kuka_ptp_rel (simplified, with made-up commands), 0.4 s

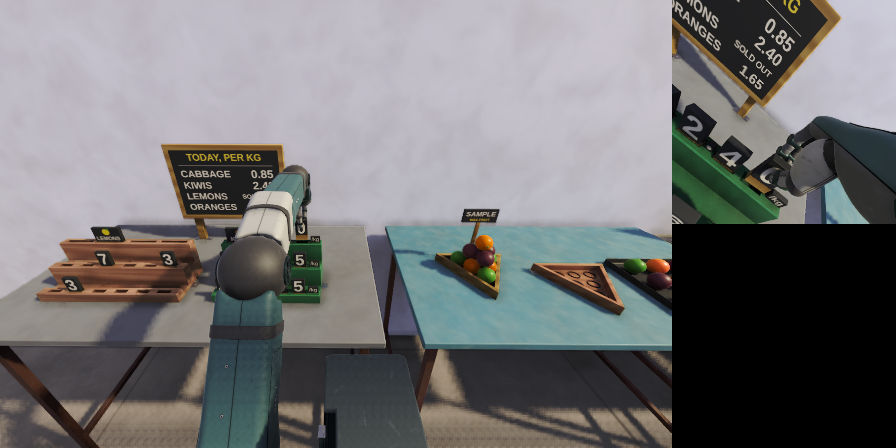R joints 91 33 61 45 0, 57 -701 216, 0 -8 -100, -3 -100 8, 7, tips 14 35 124, 24 55 126, 6 57 126. Torso joints 491. Base. Head -90 28. Camera -60 82 630, 0 -88 -47, -100 0 0

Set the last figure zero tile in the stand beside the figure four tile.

PTP_REL {A1 -0.12, A2 0.03, A3 3.06, A4 -3.03, A5 0.21}
GRIP(0.0)
